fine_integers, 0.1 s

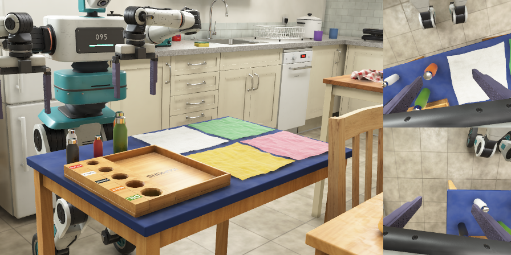R 444 -393 144, 0 0 -100, 0 100 0, 128. L 438 -13 169, 0 0 -100, 0 100 0, 128. Base. Camera 1829 -790 480, -78 57 -26, 58 81 3
44405,-39255,14445,15,31373,19,12800,43834,-1337,16904,-28,31379,6,12800,0,0,0

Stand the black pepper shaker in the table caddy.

44612,-39207,14323,9,31414,3,12800,44048,-1304,16762,-29,31417,-4,12800,3691,45,321
